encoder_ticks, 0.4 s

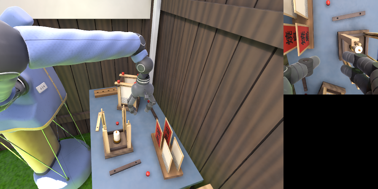R joints 134 31 -125 101 -74 34 -36, 760 -205 1098, -2 0 -100, -99 -16 2, 44, tips 0 -34 177, 15 33 178, -15 32 179. Torso joints 591. Base. Camera 735 -776 1626, 4 80 -60, 100 -1 5
3568,2403,628,3200,1203,2440,1641,44,0,-34,177,15,33,178,-15,32,179,591,0,0,2048

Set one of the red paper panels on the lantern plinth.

3502,2336,591,3046,1221,2440,1542,44,0,-33,177,15,33,178,-15,33,179,591,0,0,2048
